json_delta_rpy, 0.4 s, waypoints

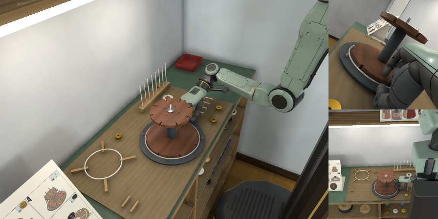R 461 102 29, 2 44 -90, 30 86 42, 12, tips 22 34 129, 23 77 130, 8 52 89, -14 49 79. Base. Camera 105 840 779, 42 -65 -63, -86 -51 -5

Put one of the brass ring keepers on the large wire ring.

{"arm": {"position": {"x": 22.1, "y": -28.9, "z": 30.1}, "rotation": {"roll": -4.3, "pitch": 1.1, "yaw": 2.2}, "grip": 0.09, "thumb": {"thumb_x": 0.0, "thumb_y": 1.6, "thumb_z": 0.2}, "index": {"index_x": -0.2, "index_y": -0.3, "index_z": 0.6}, "middle": {"middle_x": 0.0, "middle_y": 0.1, "middle_z": 0.2}, "ring": {"ring_x": 0.0, "ring_y": 0.0, "ring_z": 0.1}}}
